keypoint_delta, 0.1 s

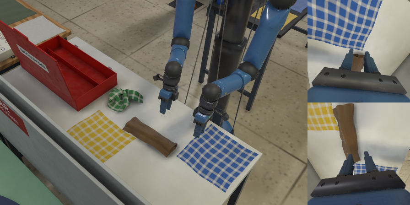R 84 1144 1056, -12 98 -16, 56 20 81, 34. L 233 1143 915, -12 98 -16, -56 -20 -81, 34. Base. Camera 1305, 2 72 69, 100 -3 0

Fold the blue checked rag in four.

R501500500 L501500501499499499499499499 B501505564
